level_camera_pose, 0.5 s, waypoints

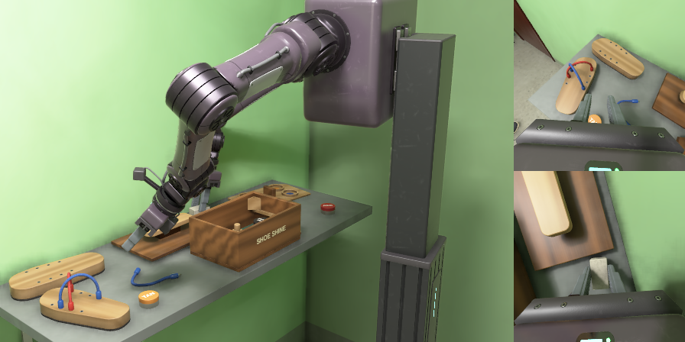R -180 686 1782, -20 97 -16, -62 0 79, 30. L -282 578 1280, -66 75 11, 16 0 99, 29. Base. Camera 729, 0 31 95, 100 0 0
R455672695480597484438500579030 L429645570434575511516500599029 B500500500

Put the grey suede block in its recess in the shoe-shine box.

R465644664482597482429500571020 L430644570
